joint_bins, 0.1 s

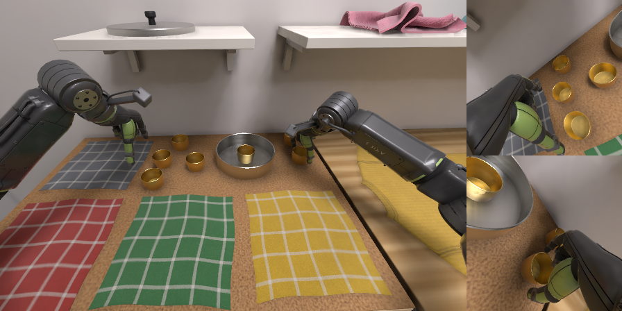R joints 77 45 -63 90 -125 78 -158, 605 -254 841, 5 -20 -98, 97 25 0, 50, tips 15 3 124, 15 91 126, 6 44 74, -10 41 66, -21 39 59. L joints 76 44 -48 102 57 -98 43, 544 227 920, 0 0 -100, -100 0 0, 72, tips 15 12 123, 16 -105 124, 6 -43 74, -10 -40 67, -21 -39 60. Torso joints 241. Base. Head -3 38. Camera 109 -4 1222, 79 -4 -62, -5 -100 0

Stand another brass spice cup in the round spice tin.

128 128 128 128 128 128 128 130 128 130 128 128 126 128 128 128 128 128 128 128 128 128 128 128 128 128 128 128 128 128 190 128 128 128 128 128 128 128 128 128 128 128 128 128 128 128 128 128 128 128 128 128
